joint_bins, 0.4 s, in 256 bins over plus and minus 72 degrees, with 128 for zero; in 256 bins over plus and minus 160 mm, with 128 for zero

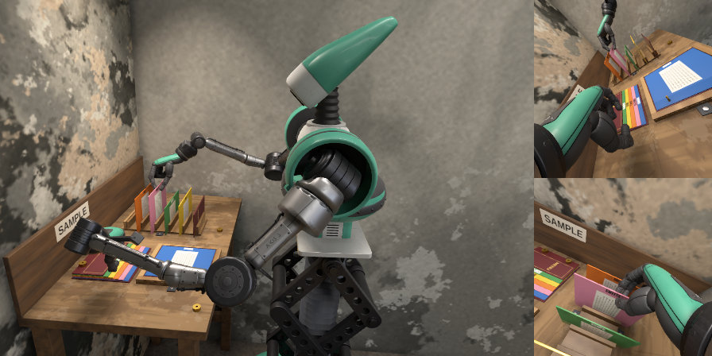R joints 26 42 -13 103 48 -65 25, 561 -246 1007, 13 31 -94, 99 1 14, 5, tips 15 37 125, 24 58 125, 6 56 126, -10 40 66, -22 39 59. L joints 42 27 -24 72 84 -81 -68, 544 136 949, 5 -26 -96, -15 95 -26, 17, tips 17 -25 106, 17 -70 108, 6 -43 75, -10 -40 66, -21 -39 60. Torso joints 333. Base. Camera 144 908 1500, 2 -94 -35, -100 -4 6

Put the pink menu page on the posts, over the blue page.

126 127 128 127 127 131 127 0 128 129 127 128 125 128 128 126 128 128 128 128 128 128 128 128 128 128 128 128 128 128 46 128 128 128 128 128 128 128 128 128 128 128 128 128 128 128 128 128 128 128
